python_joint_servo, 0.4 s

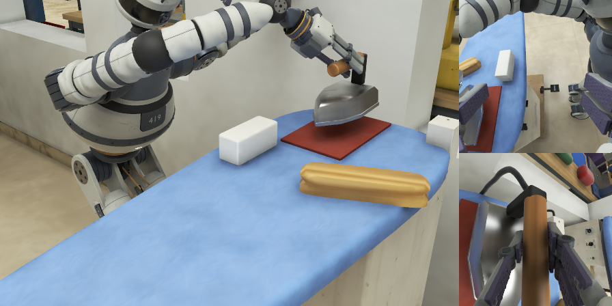R joints 140 -3 92 57 99 53 -38, 566 184 155, 50 61 -62, 77 1 64, 28. L joints 160 64 110 103 -32 -91 156, 267 162 274, 13 -74 -66, -98 -1 -19, 120. Torso joints 361. Camera 1119 -880 514, -59 68 -44, 76 65 -1
right.servo_j([2.450, -0.057, 1.601, 0.995, 1.728, 0.925, -0.667])
right.gripper.move(0.028)
left.servo_j([2.792, 1.121, 1.916, 1.796, -0.552, -1.585, 2.716])
left.gripper.move(0.120)
torso.move(0.361)

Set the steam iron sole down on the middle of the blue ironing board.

right.servo_j([2.461, -0.047, 1.614, 0.990, 1.742, 0.939, -0.679])
right.gripper.move(0.019)
left.servo_j([2.793, 1.123, 1.916, 1.801, -0.551, -1.583, 2.719])
